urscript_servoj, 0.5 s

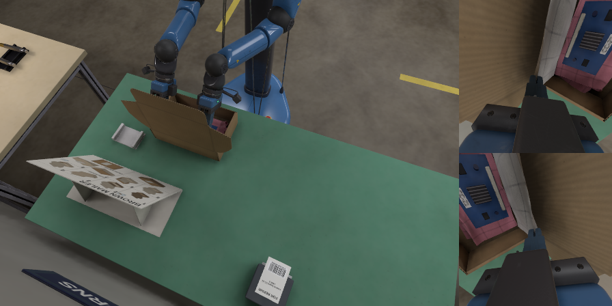R joints -11 9 93 -7 -67 -78, 619 -141 967, 59 -1 -81, 81 -1 59, 2. L joints -23 14 87 -14 -68 -67, 621 44 967, 59 -1 -81, -81 1 -59, 2. Torso joints 802. Base. Camera 1056 360 1850, -38 -20 -90, -37 93 -5
servoj([-0.1869, 0.1635, 1.6316, -0.1294, -1.1771, -1.3558]) # right
rq_move(249) # right
servoj([-0.3955, 0.2428, 1.5236, -0.2429, -1.1798, -1.1628]) # left
rq_move(249) # left
set_torso([0.802])
set_base([0.000, 0.000, 0.0000])

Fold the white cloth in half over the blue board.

servoj([-0.2162, 0.0069, 1.6415, -0.1640, -1.0165, -1.2962]) # right
rq_move(255) # right
servoj([-0.4488, 0.0997, 1.5329, -0.3005, -1.0500, -1.0624]) # left
rq_move(255) # left
set_base([0.000, 0.000, -0.0002])
